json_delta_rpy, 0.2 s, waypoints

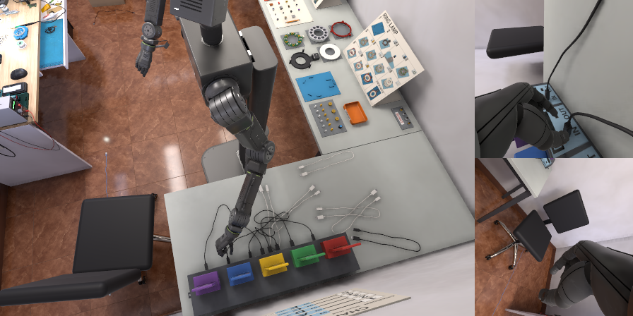R 337 -340 1039, 39 -18 -90, 42 91 0, 15, tips 13 20 105, 13 59 105, 6 37 62, -8 34 55, -18 33 50. L 223 580 838, 2 72 -70, -99 10 8, 15, tips 13 -20 105, 13 -59 105, 5 -36 62, -8 -34 55, -18 -33 50. Base. Camera 187 657 2103, -11 -36 -93, -95 32 -1

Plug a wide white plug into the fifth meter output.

{"right": {"position": {"x": -0.1, "y": -1.0, "z": -0.3}, "thumb": {"thumb_x": 0.1, "thumb_y": 0.0, "thumb_z": 0.0}, "index": {"index_x": -0.1, "index_y": -0.3, "index_z": 0.0}, "middle": {"middle_x": -0.1, "middle_y": -0.1, "middle_z": -0.5}, "ring": {"ring_x": 0.0, "ring_y": -0.1, "ring_z": -0.4}, "little": {"little_x": 0.4, "little_y": 0.0, "little_z": -0.7}}, "left": {"position": {"x": -32.3, "y": -38.4, "z": 15.0}, "rotation": {"roll": -6.7, "pitch": 0.5, "yaw": 1.0}, "thumb": {"thumb_x": -0.1, "thumb_y": -0.1, "thumb_z": 0.0}, "index": {"index_x": -0.3, "index_y": 0.0, "index_z": -0.1}, "middle": {"middle_x": -0.1, "middle_y": -0.1, "middle_z": 0.3}, "ring": {"ring_x": -0.1, "ring_y": 0.2, "ring_z": 0.2}, "little": {"little_x": -0.4, "little_y": 0.1, "little_z": -0.6}}, "base": {"forward": 0.0, "left": 0.1, "turn_left": 0.0}}
